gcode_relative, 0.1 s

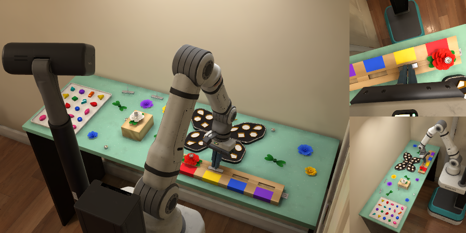R 413 -51 52, -25 4 -97, 18 98 0, 3. Base. Camera -612 -449 1267, 66 36 -66, 44 -90 -5

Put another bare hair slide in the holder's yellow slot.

G91 G1 X0.0 Y0.0 Z0.0 A0.0 B0.0 C0.0 S13.8
